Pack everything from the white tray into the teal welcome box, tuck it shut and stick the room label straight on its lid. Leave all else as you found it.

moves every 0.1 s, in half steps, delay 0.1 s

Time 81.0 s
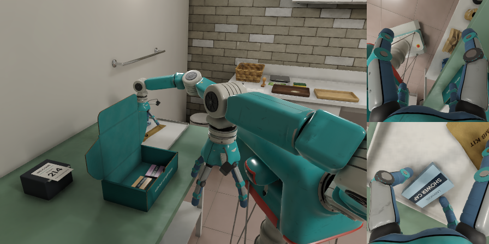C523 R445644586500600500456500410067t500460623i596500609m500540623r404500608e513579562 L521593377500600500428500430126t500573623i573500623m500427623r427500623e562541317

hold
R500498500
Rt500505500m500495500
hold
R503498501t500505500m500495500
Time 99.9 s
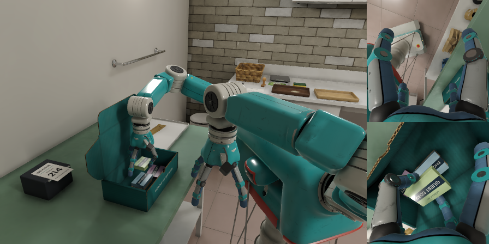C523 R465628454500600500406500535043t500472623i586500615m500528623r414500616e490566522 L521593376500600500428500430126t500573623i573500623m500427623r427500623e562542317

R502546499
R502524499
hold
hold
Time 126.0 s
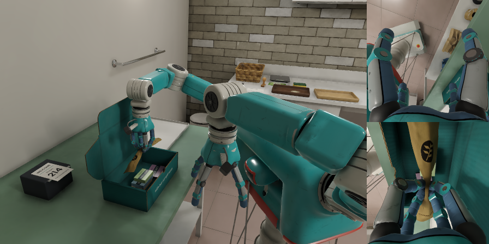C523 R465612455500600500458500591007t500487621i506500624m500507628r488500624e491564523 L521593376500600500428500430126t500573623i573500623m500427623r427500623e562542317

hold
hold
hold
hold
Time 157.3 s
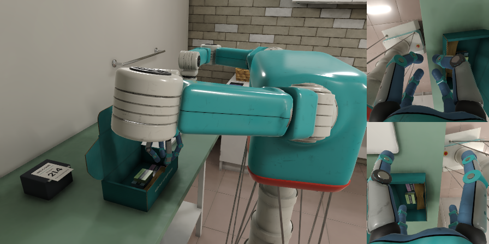C523 R505594493500600500540500408126t500427623i573500623m500573623r427500623e531545561 L489593410500600500405500468026t500519623i519500623m500480623r481500623e487528338

hold
Rt500501500i499500500m500499500r501500500 L500498500500502500500t500499500i499500500r501500500 B500500500
R496496501498500501500t500510500i491500500m500491500r510500500 L496496500502514499500m500501500
R491494504496500501500t500513501i488500500m500488500r512500500 L489496500504528499500
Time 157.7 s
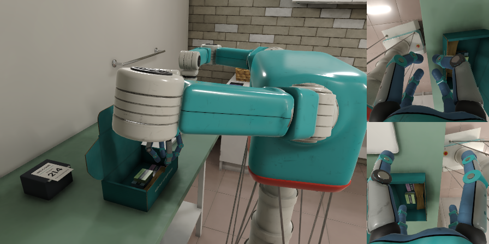C523 R505594493500600500540500409126t500428623i572500623m500572623r427500624e530545561 L488593410500600500405500468026t500519623i519500623m500480623r481500623e487528338

R493490505494500502500t500511500i490500499m500490499r510500499 L489494500506542500500
R490490508493500503500t500508500i490500499m500490499r509500499 L485492500509552501500
R484492509491500504500t500505499i490500499m500490499r510500499 L478494500508554499500
R480492510491500504500t500504500i488500500m500489500r511500500 L478494500506554500500
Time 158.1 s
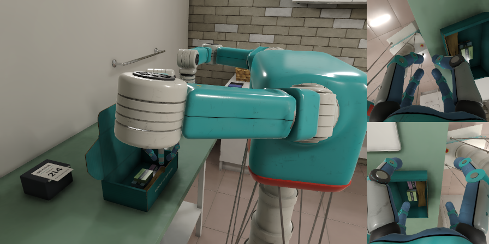C523 R503593494499600496541497409105t500441624i559500623m500559623r441500623e532545563 L486593410501600505400501498024t500518623i519500623m500481623r481500623e488529335

R480488510491500504500t500505500i488500500m500488500r512500500 L481492501508554503500
R480486508490498506500t500507500i487500500m500488500r512500500 L482492499510554503500
R476488510487498505500t500508500i488500500m500488500r512500500 L481494497510554503500
R474488510487500505500t500508500i488500500m500488500r512500500 L480494499510554504500
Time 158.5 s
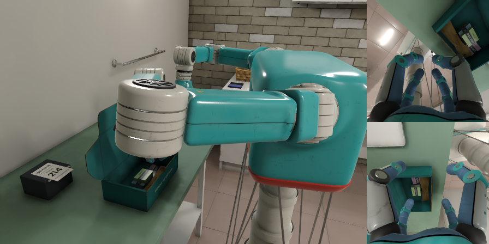C523 R498591496496599488541491409085t500448623i545500623m500546623r454500623e536545565 L481592410504599510408499538024t500518623i519500623m500481623r481500623e489531333

R475488512489500504500t500508500i488500500m500488500r512500500 L480494499510554504500
R475488512489498504500t500508500i488500500m500488500r512500500 L482494499511554506500
R474488510487498505500t500511500i488500500m500488500r512500500 L482494499511554506500
R476488510487500505500t500512500i488500500m500488500r512500500 L480494499509554507500e502504495
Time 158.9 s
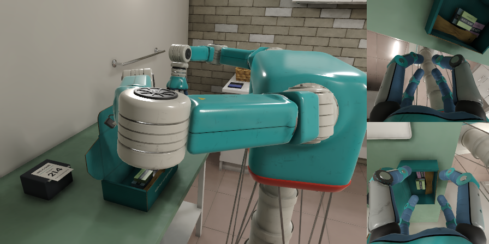C523 R492589498493597479542484411061t500458623i532500623m500532623r467500623e539546567 L476591410506598517431492572024t500518623i519500623m500481623r481500623e490534331

R477486512488500507500t500512500i495500500m500490500r511500500 L481492501510554509500e502502495
R475486512488500507500t500513500i495500500m500495500r506500500 L481492501513554510500
R475488512489500504500t500513500i496500500m500496500r504500500 L480494499513554510500
R474490510489500504500t500507498i488500496m500489496r511500496 L480496499513552510500
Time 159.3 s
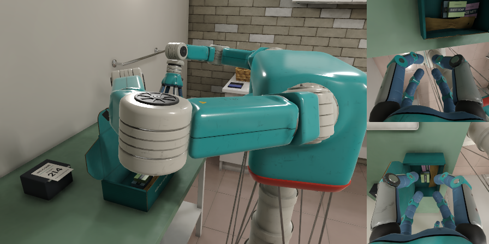C523 R485586501488594468543476413033t500474624i522500623m500521623r480500623e542548569 L471590411508597523471480593024t500518623i519500623m500481623r481500623e490536329

R473490509489500504500t500503500i497500500m500498500r501500500 L480494499513552510500
R473490509491498504500t500507497i491500496m500491496r510500496 L482494499512552513500
R473492509493498503500t500515493i483500490m500483490r517500490 L482494499512552514500
R473496509493500503500t500501500i503500501m500504501r496500501 L481494501514554514500
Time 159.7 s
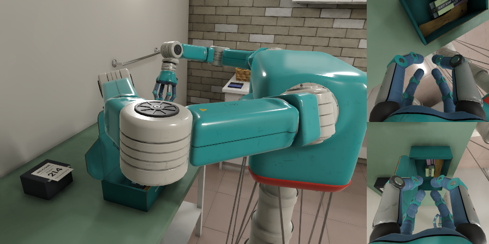C523 R478585503486591461545470416017t500483622i514500621m500513621r487500621e541549569 L466589411510595529511470595024t500518623i519500623m500481623r481500623e491539329

R473498507r491500504 L481494501514552514500
R473498507497500503500t500492504 L480494499514552514500
R474498504 L482494499513550516500
R475500503m500502501 L483492500514550518500
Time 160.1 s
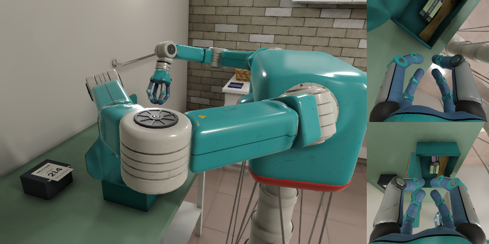C523 R473585504485589458545468417021t500482622i516500622m500517622r483500623e540550568 L462589411513593534545464581024t500518623i519500623m500481623r481500623e490541329

R477500503500500500500 L480492499516550517500
R478500505 L474494500516550517500
R480502504 L457496505514546518500
R484502502 L435496511512538514500
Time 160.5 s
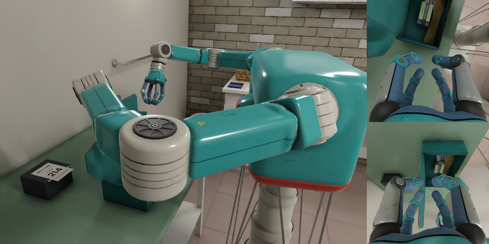C523 R467585505485589457545468417025t500481623i518500623m500519623r482500623e536551565 L457588411514591540576464554024t500518623i519500623m500481623r481500623e490544329

R486500503 L414496515508524510500
R488498503 L400494519502512506500
R490498502 L416496517
R494498500 L440496511
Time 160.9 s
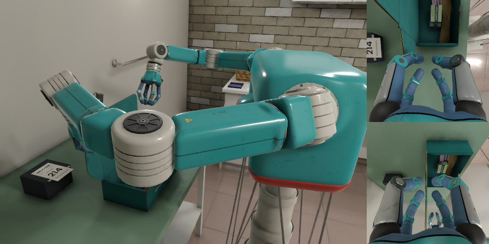C523 R463586505485589457545468417025t500481623i518500623m500519623r482500623e534551563 L436587415516589543588467535024t500518623i519500623m500481623r481500623e483546347

L469496504
hold
R502498499
hold
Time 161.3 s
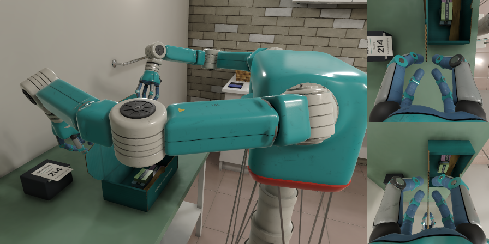C523 R462586505485589457545468417025t500481623i518500623m500519623r482500623e533551562 L430587416516589543588468535024t500518623i519500623m500481623r481500623e482546352

R502502499t500503500i497500500m500496500r504500500 L501500504t500496500i496500500m500504500r504500500
R500520494500498500500t500502499i497500499m500496498r505500498 L507516517t500497499i496500499m500504499r504500499
R497538488500496500500t500506498i491500497m500491496r510500496 L514532529t500494497i491500496m500509496r509500496
R496542484499496498500t500500501i499500500m500499500r501500500 L515538531500502500500t500499499i498500499m500501499r502500499
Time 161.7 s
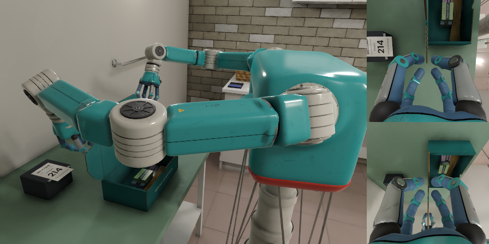C523 R462588505485589457546468417020t500483623i516500623m500517623r484500623e533553562 L431589417515589542588468535019t500516623i516500623m500484623r484500623e481546352

R496536484t500502500i496500499m500496499r504500499 L512534523t500497499i495500498m500504498r505500498
R498524486499506498500t500500501i502500502m500502502r497500502 L510526515499496498500t500496499i494500498m500506498r506500498
R501512491500514494500t500502499i498500499m500499499r502500499e497498497 L510518509498490494500t500495498i493500497m500508497r507500497
R506502493498526486500t500505498i493500497m500494498r507500497 L508508503494478490500t500495498i493500497m500507497r507500497
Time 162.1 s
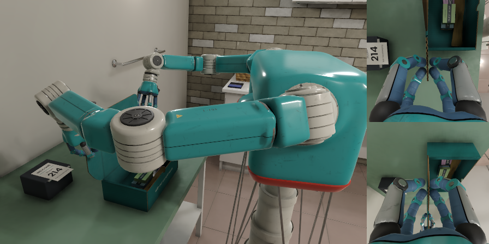C523 R461597502486589457545467417015t500485622i513500622m500513622r488500622e532557560 L433597423516589542587467536010t500512621i511500621m500489620r489500621e481551355

R507496497498540479500t500500501i501500501m500501501r498500501 L508502499489464483500t500496498i493500497m500506497r507500497
R509498496497546475500 L511500500485458480500i495500497r506500497
R510498494498546473500m500504502r494500502 L513500499482454477500t500497499i497500499m500505498r505500498
R515498490496544469500t500499501r497500501 L515500500481452475500i498500499m500504498r504500498
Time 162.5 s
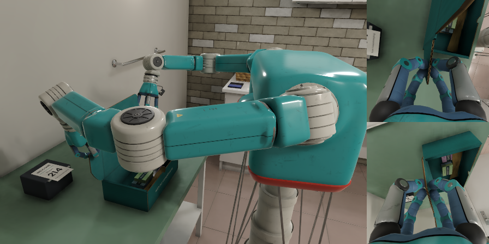C523 R462597501488590459516461409014t500486623i512500622m500513622r488500622e531555559 L435598423517590539573462557007t500510620i507500619m500491620r491500620e481550355

R516498487496544469500t500499500m500502501 L519500499482454473500t500498499i499500500
R515498483494544470500i501500500 L523502499484454470500t500498499i501500500m500503499r503500498
R516498481491546471500m500501501 L524502501486452471500t500499499i502500501m500502499r502500499e500494500
R513498480488550477500 L526502505490450474500t500499500i503500502m499501500r502500499e502494488
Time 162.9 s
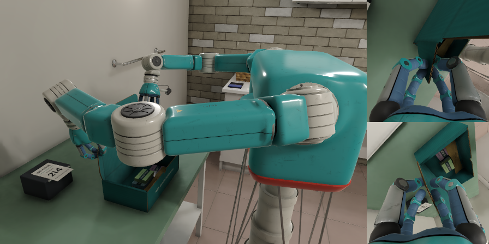C523 R466597498496591459472460413018t500484624i514500623m500515623r485500623e529555558 L439598423523591534536459584009t500512621i508500620m500490620r490500621e481548356

R513498478490552480500 L526500507493448477500t500498499i502500501r503500498
R512498476490552485500e511500511 L525500507499446481500t500497499i497500499m500503499r505500498
R507498475489552489500t500502500m500499500 L523500510502444484500i497500498r505500498
R506498476490554496500 L522500513504444488500
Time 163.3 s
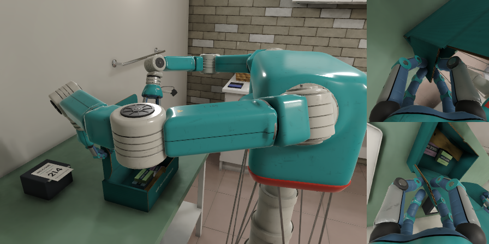C523 R468597494493589455440460431019t500484624i515500623m500516624r485500623e531555559 L443598425523589539500460592010t500512622i510500621m500489620r488500621e482548352

R503498475491554499500t500503499m500498499 L522502517507446491500t500497499i497500499m500502499r504500498
R500498474492554501500 L520502518509446494500i498500499
R499498477493552505500 L518500519509448496500t500497499r504500498
R499498481494542507500m500498499 L516500517508458499500m500501500r503500498
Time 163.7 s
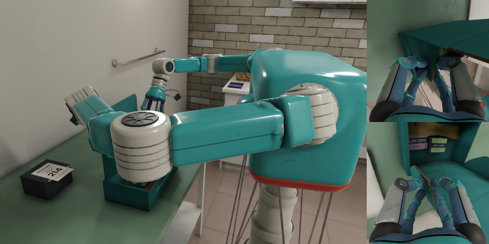C523 R468597488476586455417458463019t500484624i515500623m500516624r485500623e534556562 L447598428510586550461457582011t500513622i511500621m500489620r488500622e484547343

R498496486493530505500 L513500516508470499500t500497499i498500500
R499496492496516501500t500503498 L506498510506484500500
R500496496498506501500 L503498503504494499500
L503498501t500497498r503500498
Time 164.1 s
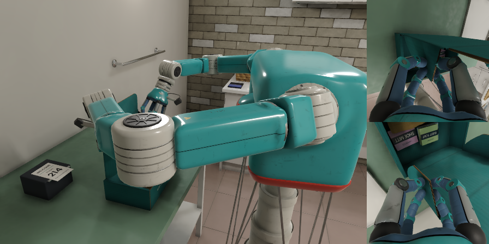C523 R467597485463584459413454484017t500485623i515500623m500515623r485500623e534557562 L448598431497584554443454569012t500514623i512500621m500489621r487500622e485546339

Rt500503499 Li499500500m500500501
R503498501501500502500t500501500i496500500m500495500r504500500 L503500501503500501500t500496498i497500500m500502500r504500498
R507502497503500507500t500499500i495500500 L510504498504500509500t500493496i492500497m500506497r509500495
R517506493505500513500t500499500m500500499r505500500 L519510493507500519500t500492496i491500496m500508496r510500494
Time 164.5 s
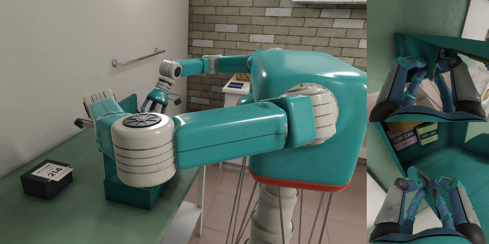C523 R467597485462583460413453485015t500485623i513500623m500514624r486500623e535557562 L449598431496584554443453568012t500515623i512500621m500489621r487500622e486546338

R530512488510500524500i495500500m500501499r501500500 L528518489512500525500
R536518483513500532500i495500500e520520511 L535524486515500533500t500492496r510500494
R538524482514500535500i494500500r500500499e521534509 L537528485515502537500
R537530485516500539500t500503499i495500497m500495498r507500497e520546503 L537534485517502536500
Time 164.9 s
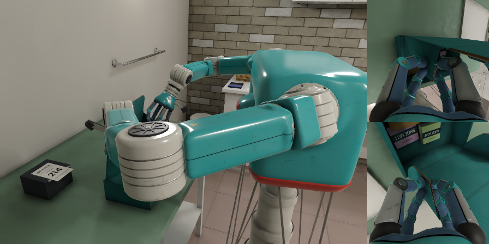C523 R473600483449578465422441481016t500485623i509500624m500514623r487500624e537560564 L454601429481578559453440564011t500514622i511500620m500490620r487500622e489547331

R535532486514500540500t500506498i491500494m500490496r512500495e525562497 L536538488517502536500
R533532485514500540500t500508496i489500492m500488494r513500493e527570491 L532538489516502535500
R527526487512500534500t500508496i488500492m500488494r514500493e525564488 L527532491514502529500
R518520491510500526500i487500492r515500492 L522526495512502523500e540576477
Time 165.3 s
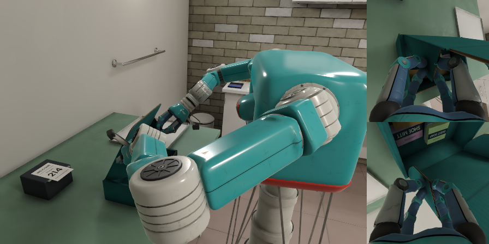C523 R481608480426561474444421473012t500486622i508500623m500512622r488500623e544576563 L461608426459562567475422557010t500514622i511500620m500490620r487500622e499562320

R509510494506498515500m500488494 L513516499510500513500
hold
R500498500 L501502504502502499500
hold
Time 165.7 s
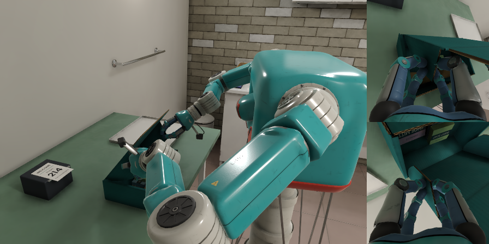C523 R483610480420555476452418470012t500487622i508500623m500512622r488500623e545579562 L463610426454555569482418554010t500514622i511500620m500490620r487500622e502569319

hold
L500498500500500500500
hold
hold
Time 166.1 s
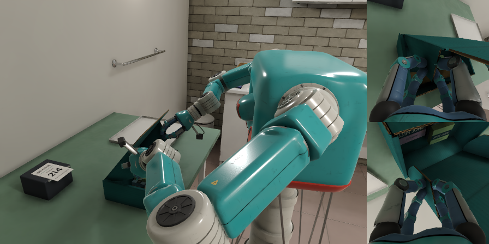C523 R483610480420555476452418470012t500487622i508500623m500512622r488500623e545579562 L463610426453556569482418554010t500514622i511500620m500490620r487500622e502569319

hold
L502498499500500500500
hold
hold
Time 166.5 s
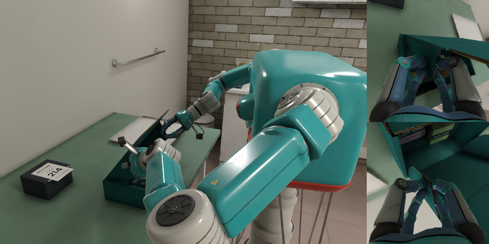C523 R483610480420556476452418470012t500487622i508500623m500512622r488500623e545579562 L463610426453556568481418555010t500513622i511500620m500490620r488500622e502569319

hold
Lt500493497r510500495
Rt500501500i493501496m500493497r509501496 Lt500497499i496500499m500503499r505500498
Ri494501497m500495498r507501497 Lt500501500i501500500m500499500r499500500
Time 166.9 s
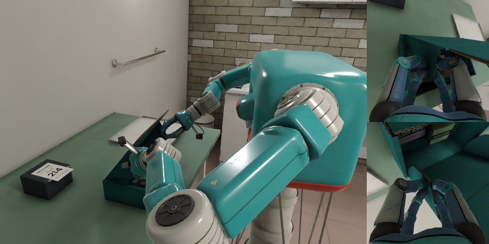C523 R482610480420556476452418470012t500487622i508500623m500512622r488500623e545579562 L463610426453557568481419555010t500513622i511500621m500490620r488500622e502569319

Rt500499500i495501497m500496498r507501497 Lt500502500i502500500m500498500r498500500
Ri495501497r506501497 L500498500t500503500i503500500m500497500r497500500
Ri495501497r506501497 Lt500503499i504500500m500496500r496500499
Rt500501500 Lt500509500i510500501m500488502r490500500
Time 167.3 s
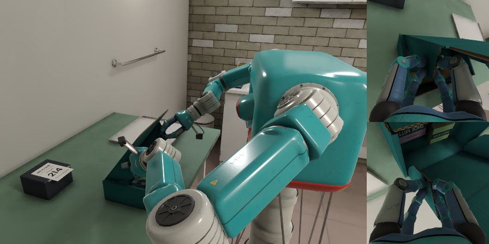C523 R482610480420556476452418470013t500486622i509500623m500513623r488500623e545579562 L463610426453556568481418555015t500516623i513500621m500489620r486500622e502569319

Lt500511500i511500502m500484503r489500501
Rm500496498 Lt500508501i510500502m500483503
Ri496500498 Lm500486502
Li504500501m500490501
